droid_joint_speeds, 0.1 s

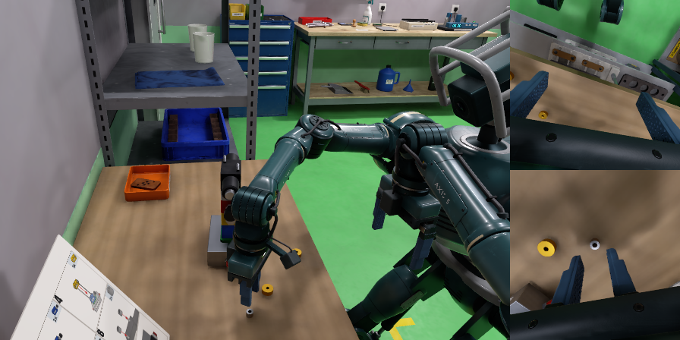R joints 104 -4 -109 48 -67 85 -91, 559 30 66, 0 0 -100, 64 77 0, 30. L joints 104 32 -68 124 118 -106 98, 290 94 188, 0 0 -100, 0 100 0, 110. Torso joints 252. Base. Camera 734 556 646, -28 -83 -48, -95 30 3

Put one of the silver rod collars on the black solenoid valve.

[-0.07, 0.02, -0.03, 0.07, -0.04, -0.09, 0.04, 0.73, 0.00, 0.00, 0.00, 0.00, 0.00, 0.00, 0.00, 0.00, -0.001, 0.000, 0.000, 0.00]
